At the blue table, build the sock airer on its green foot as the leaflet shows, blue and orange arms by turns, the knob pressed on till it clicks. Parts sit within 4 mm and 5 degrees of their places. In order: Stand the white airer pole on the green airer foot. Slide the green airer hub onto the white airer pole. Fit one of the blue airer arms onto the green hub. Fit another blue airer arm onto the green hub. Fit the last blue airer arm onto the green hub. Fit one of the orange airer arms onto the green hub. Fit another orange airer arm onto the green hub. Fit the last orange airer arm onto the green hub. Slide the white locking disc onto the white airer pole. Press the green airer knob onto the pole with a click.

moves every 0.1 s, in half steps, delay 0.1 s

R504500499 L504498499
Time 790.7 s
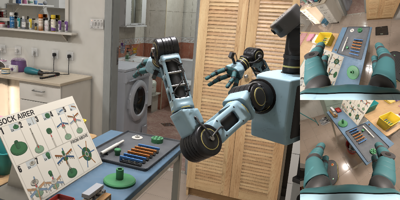C513 R575576656429558460446491584112t519434631i519566631m481566631r481434631e661602696 L504560585488557582594533491112t519566631i519434631m481434631r481566631e539591506

B501503503
B504511509
B509522518
B513534528
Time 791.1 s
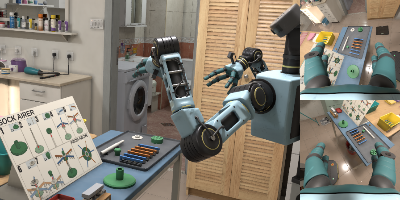C513 R571575654429557458444491582112t519434631i519566631m481566631r481434631e654602695 L502559581485557581594534494112t519566631i519434631m481434631r481566631e537591502

B517544537
B519552543
B521558548
R502498498 B522562551
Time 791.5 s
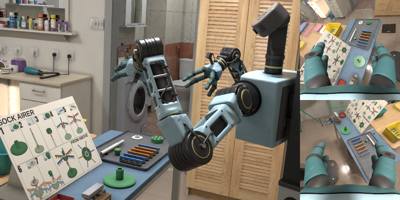C513 R542576636435558450435492575112t519434631i519566631m481566631r481434631e621602687 L481560555476557579594533505112t519566631i519434631m481434631r481566631e527591482

B523563553
R502498498 B522562552
B521559549
B520554544
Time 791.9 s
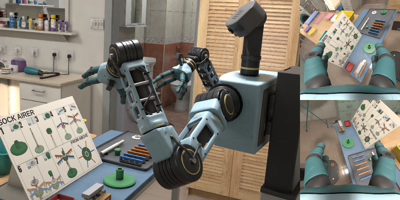C513 R510576610443558441424492565112t519434631i519566631m481566631r481434631e581602673 L462560521465557575593533518112t519566631i519434631m481434631r481566631e519591456

B517546538
B514536531
B510526522
L507496507 B506514512
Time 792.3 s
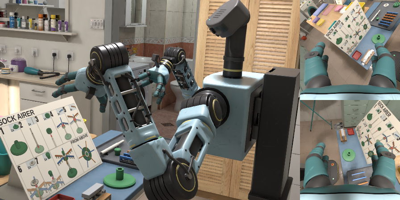C513 R493576591449558436419491558112t519434631i519566631m481566631r481434631e558602661 L453560498458556571591533527112t519566631i519434631m481434631r481566631e515591439

hold
hold
hold
hold
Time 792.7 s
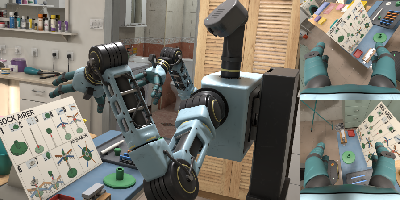C513 R493575591449557436418491557112t519434631i519566631m481566631r481434631e557602660 L454560498458557571590533527112t519566631i519434631m481434631r481566631e515591438

hold
hold
hold
hold
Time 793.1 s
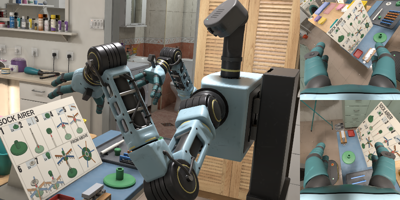C513 R492576590449558436418491557112t519434631i519566631m481566631r481434631e556602659 L453560497458556571590533528112t519566631i519434631m481434631r481566631e515591438

E498500
E483501
E456502
E421504
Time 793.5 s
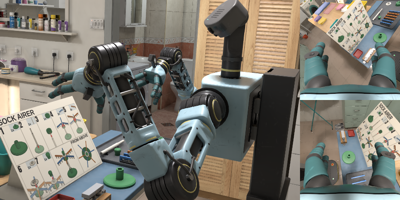C513 R492576590449558436418491557112t519434631i519566631m481566631r481434631e556602659 L453560497458556571590533528112t519566631i519434631m481434631r481566631e515591438

E388505
E365506
E355506
E360506
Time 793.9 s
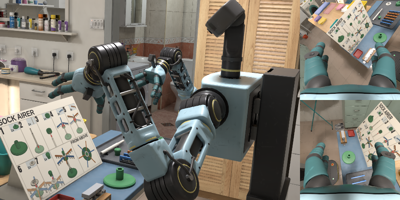C513 R492576590449558436418491557112t519434631i519566631m481566631r481434631e556602659 L453560497458557571590533528112t519566631i519434631m481434631r481566631e515591438

E379505
E410504
hold
hold
